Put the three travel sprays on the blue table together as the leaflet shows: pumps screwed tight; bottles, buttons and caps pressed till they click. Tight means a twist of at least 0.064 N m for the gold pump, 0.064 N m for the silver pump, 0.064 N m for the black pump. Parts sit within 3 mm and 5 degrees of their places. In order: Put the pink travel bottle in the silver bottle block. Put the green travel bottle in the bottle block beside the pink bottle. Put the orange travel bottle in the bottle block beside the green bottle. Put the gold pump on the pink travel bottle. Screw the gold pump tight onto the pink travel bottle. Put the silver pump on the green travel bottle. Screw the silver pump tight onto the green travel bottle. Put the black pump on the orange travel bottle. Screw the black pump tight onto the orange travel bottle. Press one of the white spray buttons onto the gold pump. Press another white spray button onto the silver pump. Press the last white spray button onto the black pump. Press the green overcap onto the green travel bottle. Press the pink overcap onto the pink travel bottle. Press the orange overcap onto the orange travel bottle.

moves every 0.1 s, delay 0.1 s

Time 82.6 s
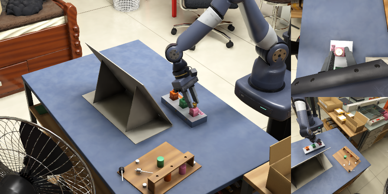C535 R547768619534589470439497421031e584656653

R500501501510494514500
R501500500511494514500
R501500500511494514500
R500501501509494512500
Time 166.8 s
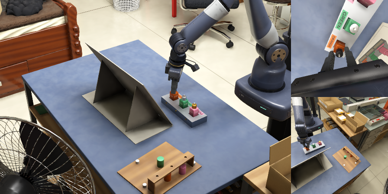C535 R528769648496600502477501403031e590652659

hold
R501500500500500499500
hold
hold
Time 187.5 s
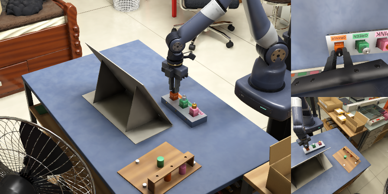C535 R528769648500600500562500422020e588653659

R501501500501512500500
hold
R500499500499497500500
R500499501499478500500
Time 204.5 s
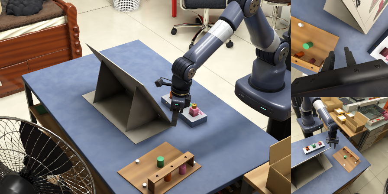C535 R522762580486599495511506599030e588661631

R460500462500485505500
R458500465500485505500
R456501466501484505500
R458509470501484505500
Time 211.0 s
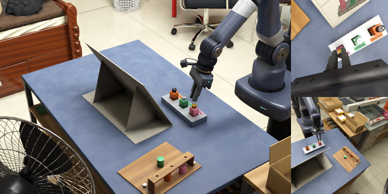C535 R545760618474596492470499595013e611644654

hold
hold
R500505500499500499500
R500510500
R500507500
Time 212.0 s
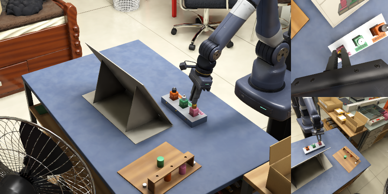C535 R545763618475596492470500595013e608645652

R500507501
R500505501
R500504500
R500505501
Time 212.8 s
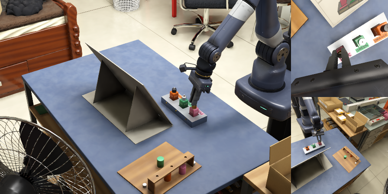C535 R545765618475596491470501595013e607645651

hold
R501502501
R501498501
hold
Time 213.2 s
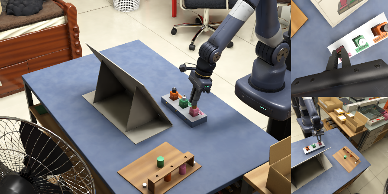C535 R545765618475596491470501595013e607645652

R501498501
hold
hold
R501499501500501500515
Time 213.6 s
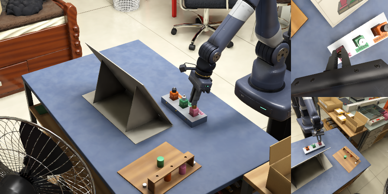C535 R545765618475596491470501595013e607645652

R500499500
hold
hold
hold
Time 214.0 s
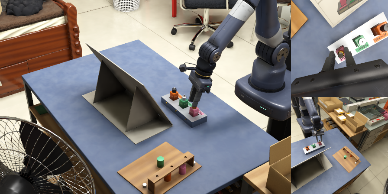C535 R545765618475596492470501596028e607645652

R501490492501498499500
R501481481501497499500
R501486466502494498503
R499496453502492497500
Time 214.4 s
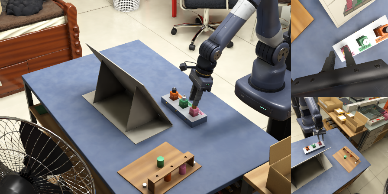C535 R545760612476597492467500594028e609645651

R498501447502491497500
R498500446502491496500
R498500447502491496500
R498501447501491497500
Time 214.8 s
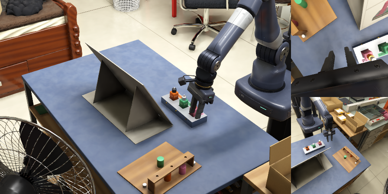C535 R544760588483598493455498589031e603650640

R498503447501490497500
R498507448501490496500
R498516451501491496500
R498525457501491497500
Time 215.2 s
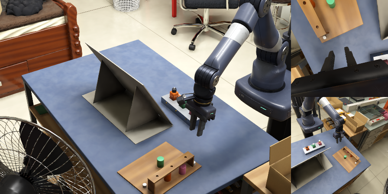C535 R543763565489599494442499581031e597659625

R499528468501492497500
R500525480500494498500
R500514491
hold
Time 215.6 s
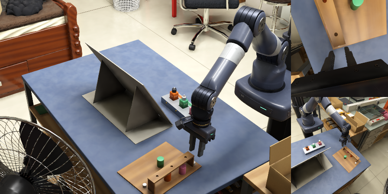C535 R542774552494600495434500575031e591672613

R500499501
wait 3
R500499502
hold
R500498502
hold
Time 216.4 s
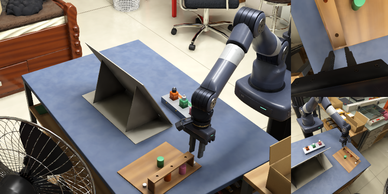C535 R542774552493600494434500575031e591673612

hold
hold
R500512500
R499524500
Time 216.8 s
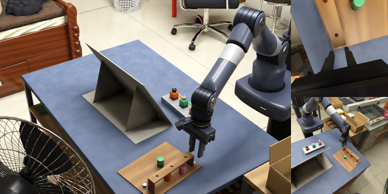C535 R542774552493600494434500575031e591673613

R498525499
R499519500
R500510500
hold
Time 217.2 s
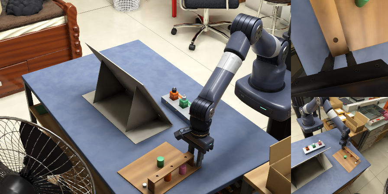C535 R542785551493600494434500575031e588678609

hold
R500499501500500500469
hold
hold
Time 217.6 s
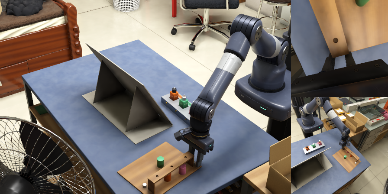C535 R542785551493600494434500575023e588678609

hold
hold
hold
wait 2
R504490505
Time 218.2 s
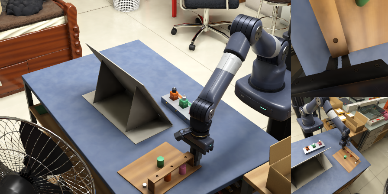C535 R541785551493600494434500575012e588678609

R508481509
R509478511
R508477512
R504469516500501499500
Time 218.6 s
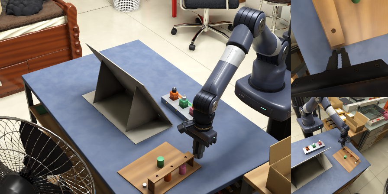C535 R544778555493600494434500575012e591673612

R500462523500502499500
R498461531500502500500
R497465538500503500500
R496473546501503500500
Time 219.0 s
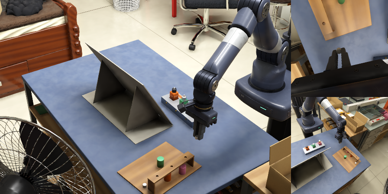C535 R545762566493600494436500577012e595662622

R496483551501503500500
R495491553500503500500
R495496555500502500500
R495499555501502500500
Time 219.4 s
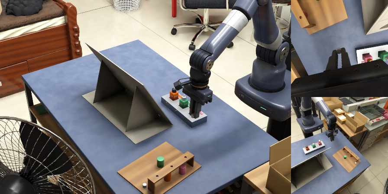C535 R543756588493600494439500579012e599653636

R495499554501503500500
R495500554500503500500
R495500554500503500500
R496502554501503500500
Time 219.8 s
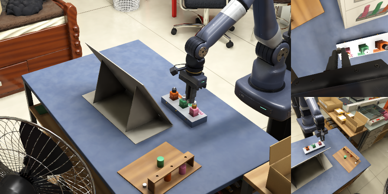C535 R541756612493600494442501582012e602648648

R496505551501503501500
R496510542
R497513530501502500500
R499509516
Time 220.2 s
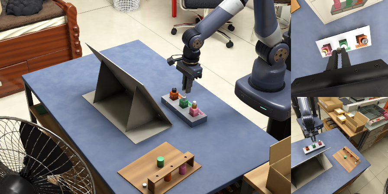C535 R539759632492600495445500584012e604646656

R500503505500500500500
hold
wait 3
R500500500
R500500499
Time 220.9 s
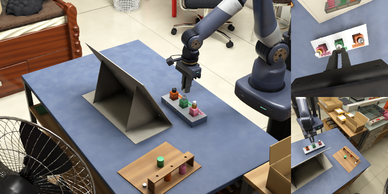C535 R539761634492600495446500584012e602646657

hold
hold
hold
R501505501
R501510501
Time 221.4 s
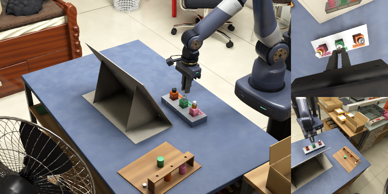C535 R539761634492600495446500584012e602646657

R500507501
hold
hold
R500503500
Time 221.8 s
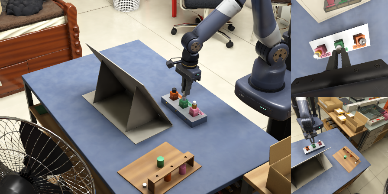C535 R539764634492600495446500584012e601647657

R500506500
R500506500
R500505500
R500505500
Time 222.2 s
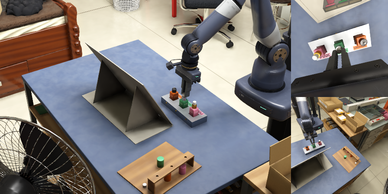C535 R539766634492600495446500584012e599647656

R500506501
hold
hold
R501502500
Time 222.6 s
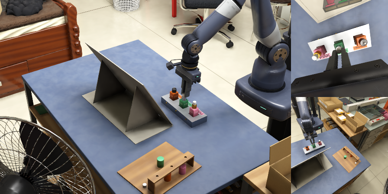C535 R539766634492600495446500584012e599648656

R501498500
hold
hold
R500499500500500500516
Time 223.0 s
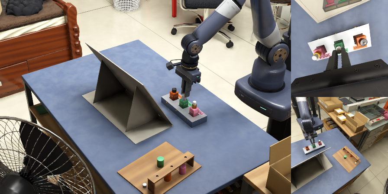C535 R539766634492600496446500584012e599648656

R500500500
hold
hold
hold
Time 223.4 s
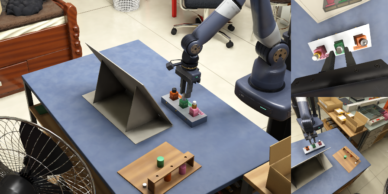C535 R539766634492600496446500584028e599648656

R500489493499499500500
R498480483498498501500
R495485468496497502500
R492495455495495503471
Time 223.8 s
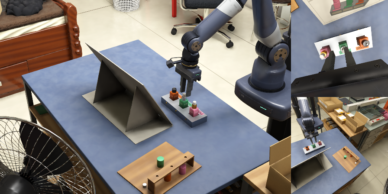C535 R538761629491599493444501583028e601647656

R491500448494494504500
R491500448494494504500
R489499448494494504500
R488499449494494504500
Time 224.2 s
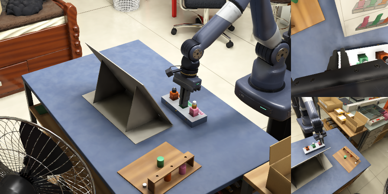C535 R534760606487598485437504578004e599649649

R487500449494494504500
R485500449493494504500
R483499450493494504500
R481499451494494505500
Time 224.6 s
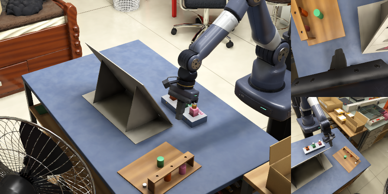C535 R527760584483595475430507571000e593654639

R479499452494494505500
R478499453494495505500
R475499454494495505500
R474499455494494506500
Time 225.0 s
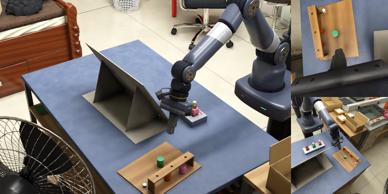C535 R518760562479592466424507564000e587663630

R471499456494494506500
R471501457494495506500
R471507458495495506500
R472513460495495506500
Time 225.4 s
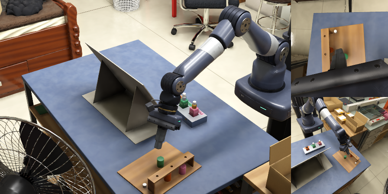C535 R505760542475587457418505557000e580675620

R477523465494495506500
R482531470494495506500
R487531477495496506500
R492525485496497505500
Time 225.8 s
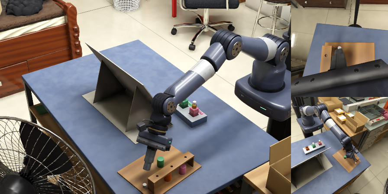C535 R496772527472581449414502550000e572694612

R496514493
hold
hold
hold
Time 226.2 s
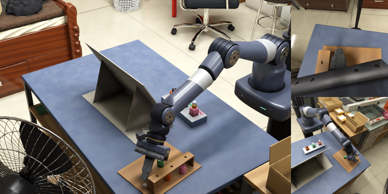C535 R495777524470579446413500549000e570702609

hold
hold
hold
R500498502
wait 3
